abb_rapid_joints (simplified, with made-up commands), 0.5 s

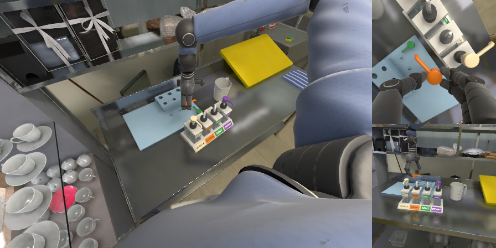R joints 109 48 -117 121 -73 3 9, 644 -268 231, 0 0 -100, -88 47 -1, 27, tips 0 -26 176, 15 23 178, -15 24 178. Torso joints 849. Head -24 53. Camera 125 -37 806, 55 -24 -80, -40 -92 0
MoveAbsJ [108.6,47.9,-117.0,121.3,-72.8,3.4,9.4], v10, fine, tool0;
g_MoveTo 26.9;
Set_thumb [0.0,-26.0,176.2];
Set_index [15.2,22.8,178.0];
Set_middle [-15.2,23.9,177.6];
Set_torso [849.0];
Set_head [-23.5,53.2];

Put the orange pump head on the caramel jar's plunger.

MoveAbsJ [112.3,49.7,-119.6,123.7,-72.1,4.7,31.7], v60, fine, tool0;
g_MoveTo 12.2;
Set_thumb [0.0,-19.1,174.3];
Set_index [15.2,16.0,176.1];
Set_middle [-15.2,18.3,175.9];
Set_torso [850.1];
